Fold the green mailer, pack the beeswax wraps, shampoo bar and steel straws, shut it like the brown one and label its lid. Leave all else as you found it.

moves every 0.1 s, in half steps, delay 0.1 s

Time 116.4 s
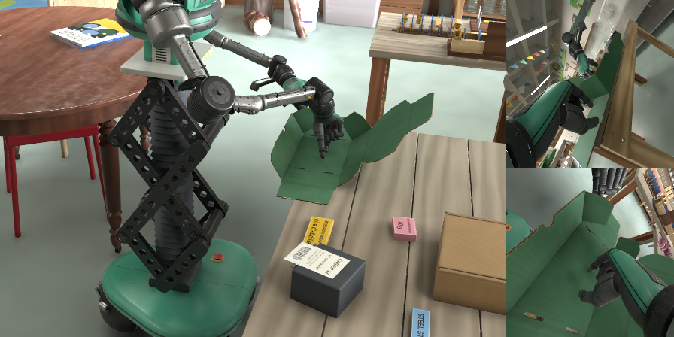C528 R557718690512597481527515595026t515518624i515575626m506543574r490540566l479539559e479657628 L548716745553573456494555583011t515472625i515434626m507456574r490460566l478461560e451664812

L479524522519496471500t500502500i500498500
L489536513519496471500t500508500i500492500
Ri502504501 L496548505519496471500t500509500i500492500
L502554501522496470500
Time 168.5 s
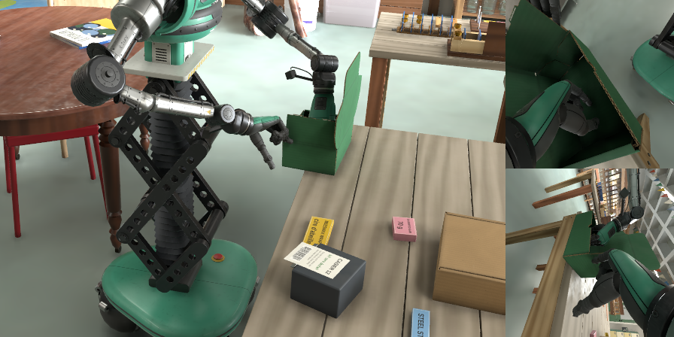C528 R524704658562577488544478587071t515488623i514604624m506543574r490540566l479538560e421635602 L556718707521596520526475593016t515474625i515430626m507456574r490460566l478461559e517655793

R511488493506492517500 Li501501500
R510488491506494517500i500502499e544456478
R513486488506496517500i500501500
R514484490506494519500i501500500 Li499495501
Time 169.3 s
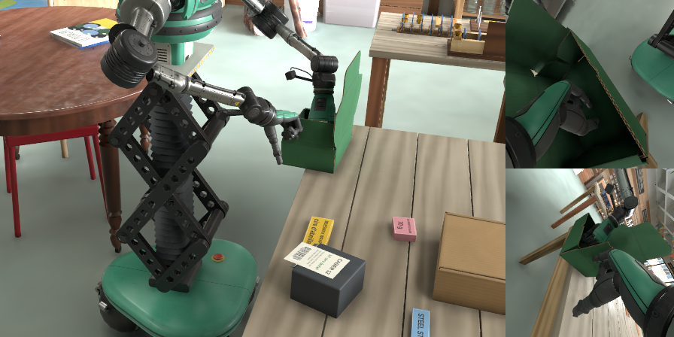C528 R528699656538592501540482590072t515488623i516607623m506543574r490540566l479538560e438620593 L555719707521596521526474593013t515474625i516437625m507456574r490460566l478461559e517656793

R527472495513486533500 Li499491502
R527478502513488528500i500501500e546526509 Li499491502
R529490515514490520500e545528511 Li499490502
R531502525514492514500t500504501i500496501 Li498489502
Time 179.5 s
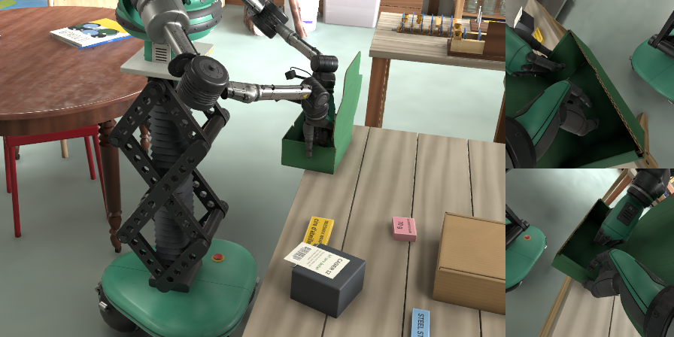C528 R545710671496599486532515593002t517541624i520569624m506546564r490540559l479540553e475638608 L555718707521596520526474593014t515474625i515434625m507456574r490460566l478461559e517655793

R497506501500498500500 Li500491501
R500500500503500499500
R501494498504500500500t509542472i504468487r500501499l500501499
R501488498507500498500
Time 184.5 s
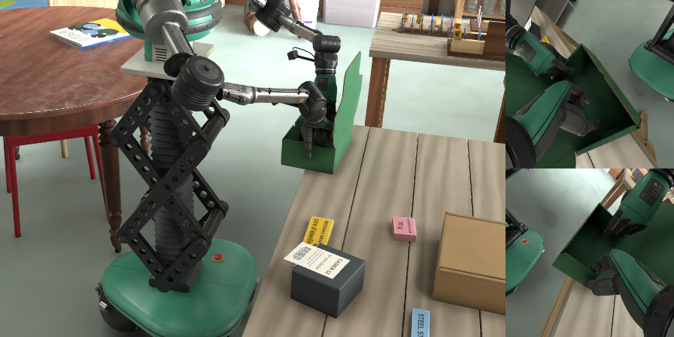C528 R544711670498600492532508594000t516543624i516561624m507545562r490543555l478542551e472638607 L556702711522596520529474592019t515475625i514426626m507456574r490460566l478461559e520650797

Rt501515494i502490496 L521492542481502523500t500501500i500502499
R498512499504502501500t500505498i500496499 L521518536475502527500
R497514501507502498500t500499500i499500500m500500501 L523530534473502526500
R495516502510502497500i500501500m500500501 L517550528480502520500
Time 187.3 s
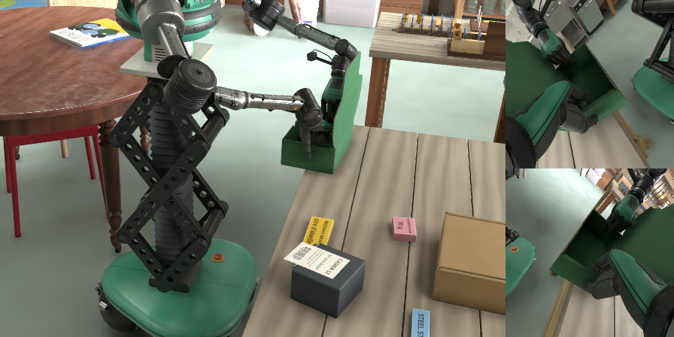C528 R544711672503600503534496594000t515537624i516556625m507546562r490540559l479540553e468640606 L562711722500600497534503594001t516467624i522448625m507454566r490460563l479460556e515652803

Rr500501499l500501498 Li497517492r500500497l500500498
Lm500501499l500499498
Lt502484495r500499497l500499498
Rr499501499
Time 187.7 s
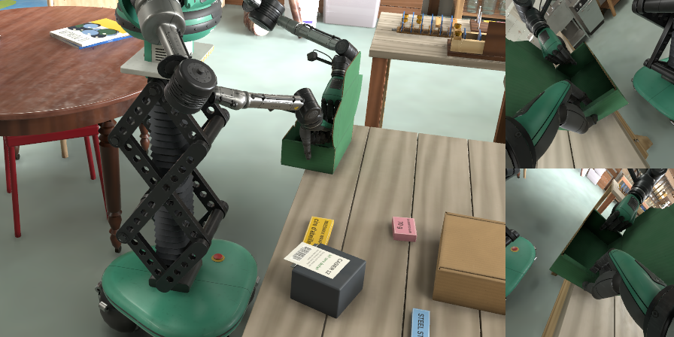C528 R544711672503600503534496594000t515537624i516556625m507546562r490541557l478541551e469640606 L562711722500600497534503594000t515466623i519447625m507455563r490460560l479460554e515652803

Lt504484495i501517493r500499498l500499498
R492518499 L500512504
R492512499 L500506504
R505508498501498503500 L512504502502498501500m500500499r499499499
R526508493501494503500 L531504497502494501500
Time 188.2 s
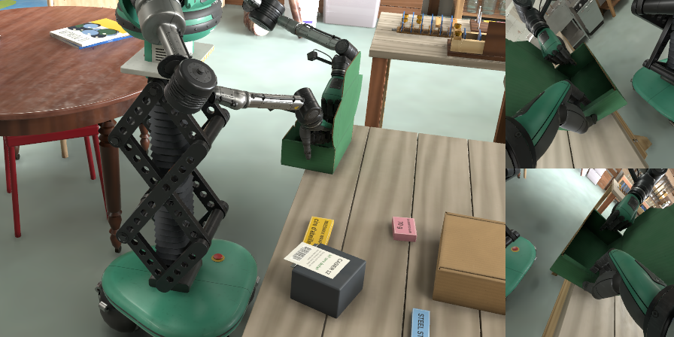C528 R544711672502600503534497594000t515537624i516556625m507545562r490542556l478541551e468640606 L562711723499600497534503594000t515465623i518447626m507455563r490459557l478458551e515652803

R545508487499492502500 L548504492500490500500
R556508482499492502500 L557504491500490500500e525490469
R558510481500494500500 L559506490500490500500
R558510481498492499500 L557506489503488499500
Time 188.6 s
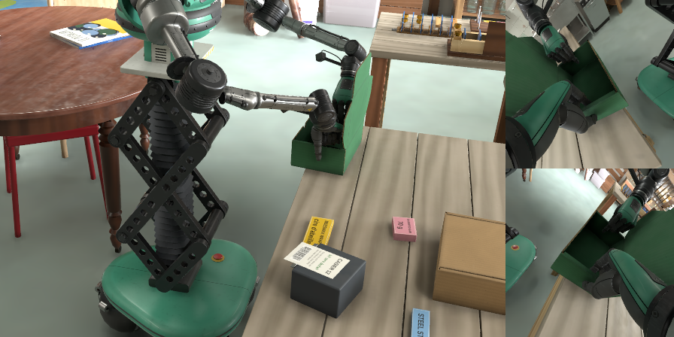C528 R553711670501600504529496596000t516538624i516557626m507545562r490542556l478541551e474641609 L571711721499600496528504596000t514465623i518447626m507455562r490458556l478458551e518652798

R556510481498492499500 L543504493503490499500t506485495r500499499
R556510482499492502500 L527504497
R544510485t500518493i504481492m500500501r500501500
R524510492
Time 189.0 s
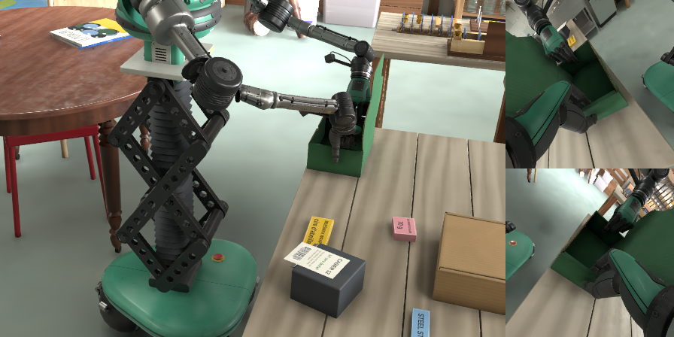C528 R564711667501600504523496597000t516538624i516556626m507545562r490542556l478541551e483642616 L578711719499600497523504597000t515466623i518447626m507455562r490457556l478458551e522650792

R508510495498500499500
Rt496518493
hold
R500508496t497509497i495488495 L501504503t503492498i501509497
R500506496t501500500i499500500 L501502503t501500500i500501500
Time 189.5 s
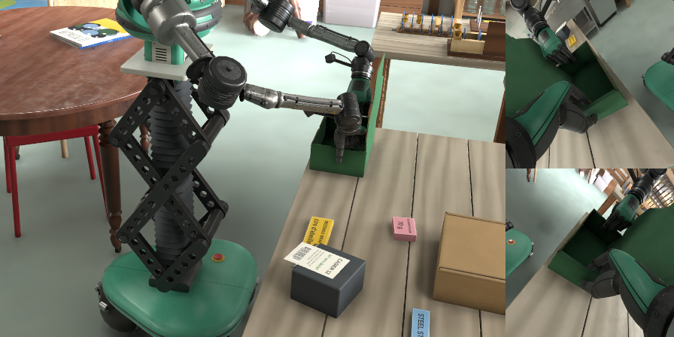C528 R566711667501600504524496597000t520537624i525556626m507545562r490543556l478541551e485642618 L578711719499600497523504597000t515466623i518447626m507455562r490457556l478458551e522650792

Rt500499500i501501500 Lt500501500i500499500
R500506496t500499500i502501500 Lt500502500i500499500
Rt500498500i502501500 Lt500502500i500499499
Rt500497500i501502500 L502500501t500503500i500498499
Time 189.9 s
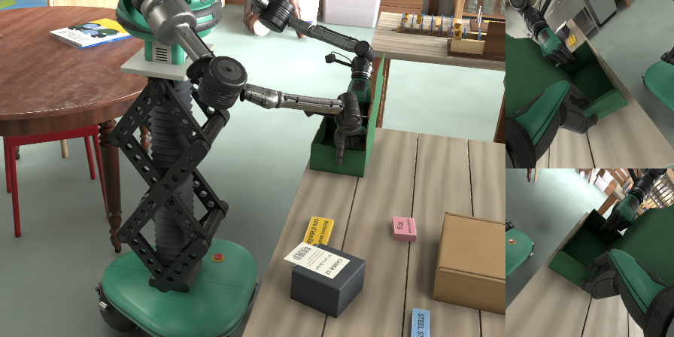C528 R566711667501600503523496597001t520535625i524558626m507545562r490543556l478541551e485642618 L578711719499600497523503597003t515467624i517444626m507455562r490457556l478458551e522650792

R499482497t497492500i497508500m500501504r500498504l500499501 L502476501t500508500i499488499m500500503r500500503l500501503
R501440498t496492500i493509499m500499508r500499504l501498505e498472478 L502436501i498486499m500502508r500501503
R499418497500504500500t496494500i493507499m500500507r500499507l500499504e493462467 L499416502500494500500t500504501i498491500m500501506r500502507l501502506
R492432493499514502500m500499506r500499505l500499503 L495430509502484501500t500500501i499498500m499500506r500501504
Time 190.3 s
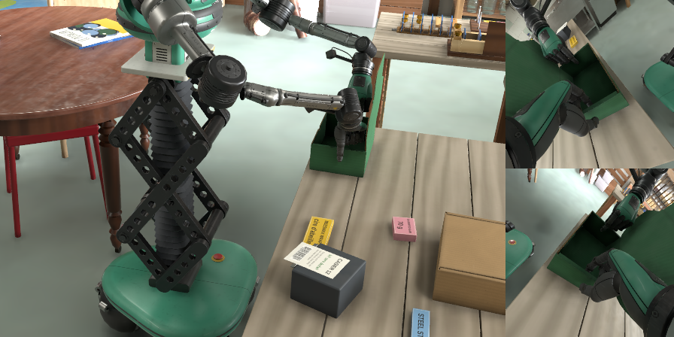C528 R566705666501600503523497597012t518529625i522565626m507545567r490541559l478540553e485640616 L579705719499600497523503597014t515474624i516434625m507456566r490458558l478459553e523649794

R485458488499524504500i497500500m500499504r500499505l500500502 L492456516504476501500m499500505r500500504l500500503
R485476484498532506500i497500500r500500502 L492474521505468504500m500501504r500500502l500500502
R484486481498534506500t499494500i498505500r500500501l501500502 L492486522505464504500t500505500i500496500m500500502r500500502
R484488481498536506500m500500501r500500501 L493488523505464504500m500500501r500500502
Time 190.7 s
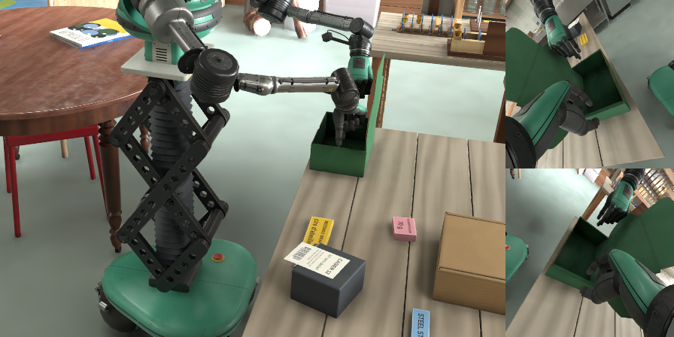C528 R563695664499600502538499592015t516526625i516568626m507543573r490540565l478540556e480634609 L577694723498600499507501600015t515474625i516431625m506457573r490459564l478460558e521646802

R484488481496536505500l500500502 L493488523505464504500l501500501
R484488481496536505500l500500502 L493486523506464502500m500500501r500501501
R484488481498536506500 L491488524506464502500r500501501
R484486481498536506500 L493488525506464502500
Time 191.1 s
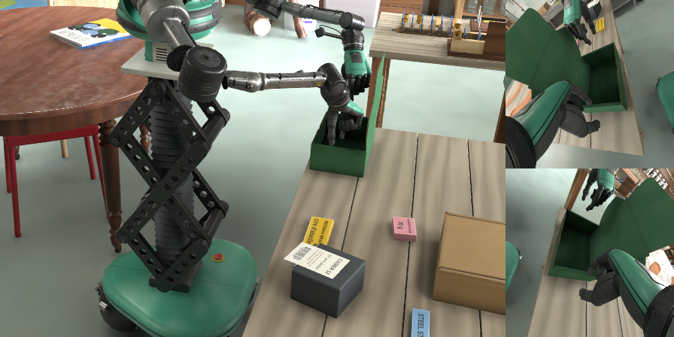C528 R560692660496600500561503579023t515520625i515573626m507543574r490540566l478539559e474631604 L576692728496600502480497598022t515479625i516427625m506457574r490459565l479461559e517645810

R484488481496536505500t500496500i500504500 L493488523505464504500t500505500i499495500
R484488481496536505500t500494500i500506500 L493488523505464504500t500506500i499494500
R484488481498536506500 L493488525506464502500
R482488480497536507500 L493488525506462502500i500498500e489482524
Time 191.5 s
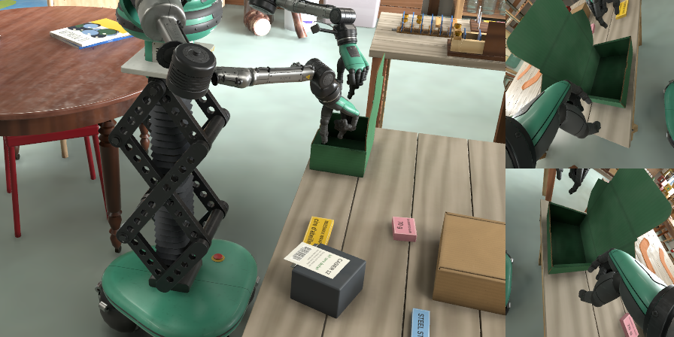C528 R556690656492600499580507560028t515517625i515577626m507543574r490540566l478539559e468628600 L574689733492600504455493589028t515483625i515423625m506456574r490460566l479461559e513643816

R482486480495536507500 L492486522505462504500
R484486481496536505500 L493486523505464504500
R484488481496536505500t500496500i500504500 L493488525507464503500t500505500i500495500
R484488479496536505500t500494500i500506500 L493488525507464503500t500506500i500494500
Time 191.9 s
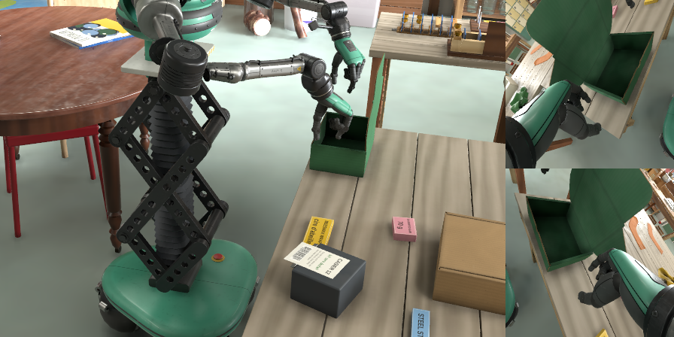C528 R552687651487599500592512537032t515515625i515579626m507543574r490540566l478539559e464626598 L572687738489599505433489574031t515485625i515421625m506456574r490460566l479461559e511640821

R484488481498536506500t500496500i500503500e490486492 L493488525505464504500t500504500i500496500
R484488481498536506500t500493500i500506500 L493488525505464504500t500507500i500493500
R484488481495536507500t500496500i500504500 L493488525507464503500t500504500i500496500
R484486481495536507500t500496500i500504500 L493486523507464503500t500504500i500497500
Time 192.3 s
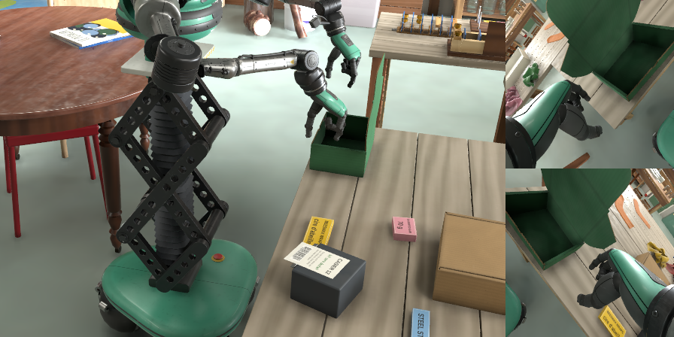C528 R549685647484599502598516511041t515509625i515585626m507543574r490540566l478539559e461624596 L571684743485599506417484553041t515491625i515414625m506456574r490460566l479461559e509638823

R484488481496536505500t500497500i500504500 L492486522505464504500t500503500i500497500
R484488479496536505500i500503500 L491488524505464504500
R487490484498528506500 L495492519506472502500
L498494510504486501500
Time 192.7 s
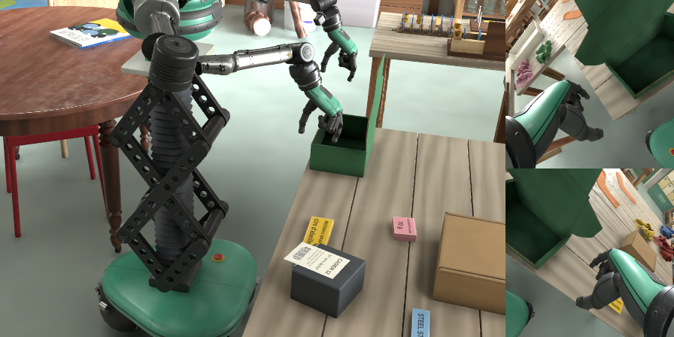C528 R545682643481598504597520484048t515504625i515590626m507543574r490540566l478539559e460623596 L569681748481598505406480528048t515496625i515410625m506456574r490460566l479461559e508637825

L499498502
R500500500500500500500 L500500500500500500500
hold
hold
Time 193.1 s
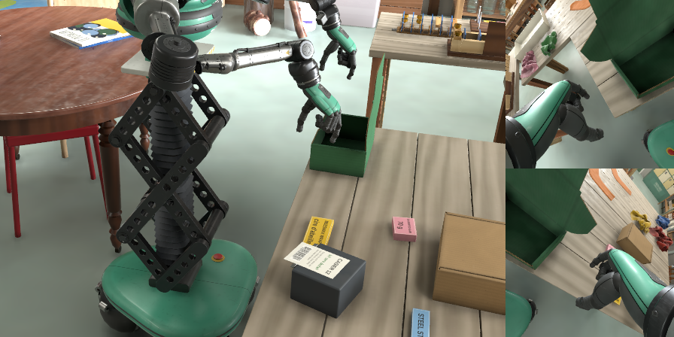C528 R544682642480598505595521478049t515503625i515591626m507543574r490540566l478539559e460622596 L569681750480598505405479522049t515497625i515409625m506456574r490460566l479461559e509637824

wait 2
R497500501 L497498501
R497500503
hold
L500500500
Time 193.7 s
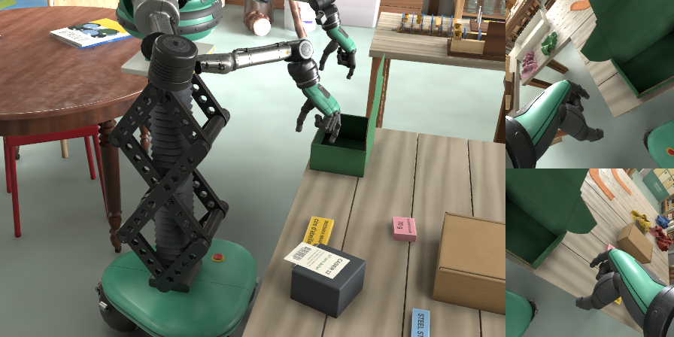C528 R544682642480598505595521478049t515503625i515591626m507543574r490540566l478539559e460622596 L568681750480598505405480522049t515497625i515409625m506456574r490460566l479461559e508637825

R500498500
hold
Lt500502500i501498500m500500503
Lt500506500i503493501m499496520r500503509l500501504
Lt500511500i505489500m498475542r498490538l501501523
Lt500512499i505490499m498451544r497462553l497480544
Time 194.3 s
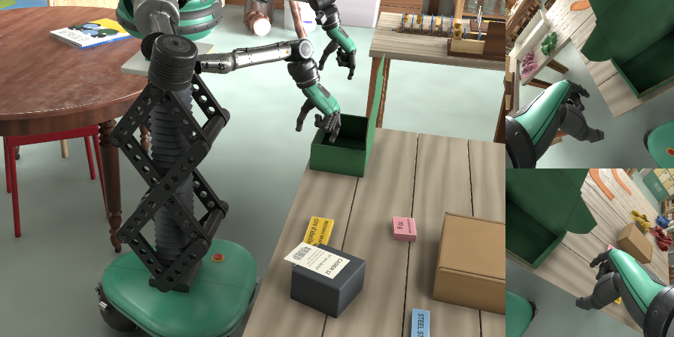C528 R544681642480598505595521478049t515503625i515591626m507543574r490540566l478539559e460622596 L568681750480598505405479522057t515501625i517403626m505455589r490463573l479462563e508637825

Lt501509498i503493498m499444526r497437541l491445540
Lm500469508r499447516l492442519
Lm500483500r501471500l495459497
Lt500501500r501488498l501483493
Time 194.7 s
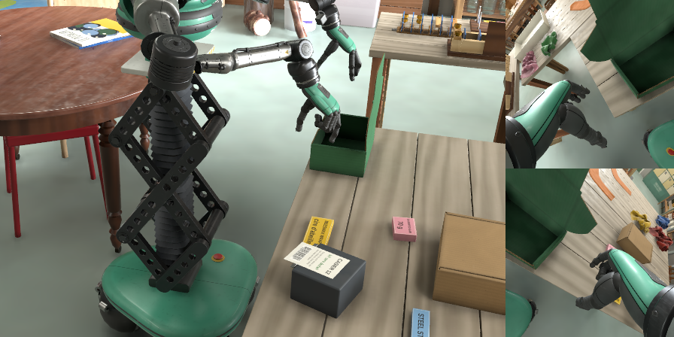C528 R544681642480598505595521478049t515503625i515591626m507543574r490540566l478539559e460622596 L568681750480598505405479522096t516512623i521398625m504400626r487401623l471407608e508637825

Lr500495499l501492496
Rt500499500i500501500m499500502
Rt500495500i502506500m499502515r500499506l501499503
Rt500490499i504511499m498515536r499504530l502496516
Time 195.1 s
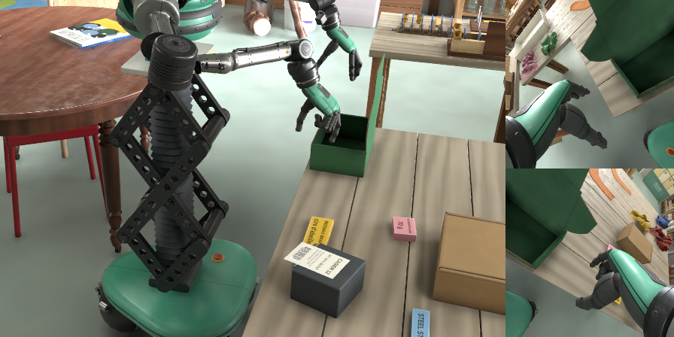C528 R544681642480598505595521478050t515503625i515591626m506543576r490540567l478539560e460622596 L568681750480598505405479522096t515512623i521398625m504394626r487393622l472397603e508637825

Rt500487498i505510499m498547545r496533552l499514541
Rt500490499i504509499m499558532r498557545l493549543
Rm500539512r499554521l492562523
Rm500520501r500535502l494548500
